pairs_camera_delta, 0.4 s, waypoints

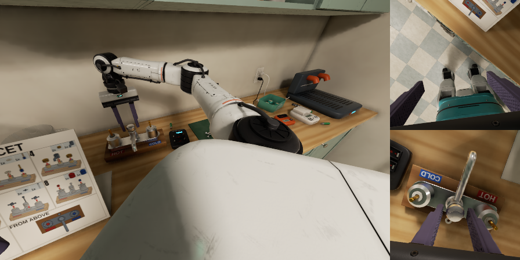R -295 -18 595, 1 81 59, -83 33 -44, 48. L -231 156 79, 0 77 64, 32 -60 73, 128. Base. Head -71 39. Camera 495, 0 -77 -63

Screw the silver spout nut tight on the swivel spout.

R: position x=+0 y=+0 z=-1 rotation rx=+3.3 ry=-5.4 rz=-4.1 | L: position x=+0 y=+0 z=+0 | base forward=+0 left=+0 turn_left=+0.0
